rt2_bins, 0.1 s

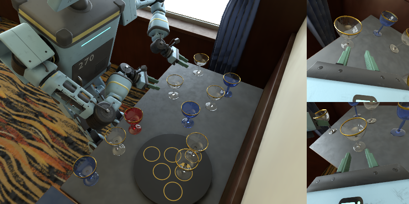R 315 210 96, 65 55 -53, 64 -77 -1, 44. L 370 458 109, 73 41 -54, 49 -87 2, 44. Base. Camera 772 -543 920, -36 57 -74, 84 54 0

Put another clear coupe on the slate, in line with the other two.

0 128 128 128 128 128 128 154 124 136 124 128 128 131 154 128 128 128
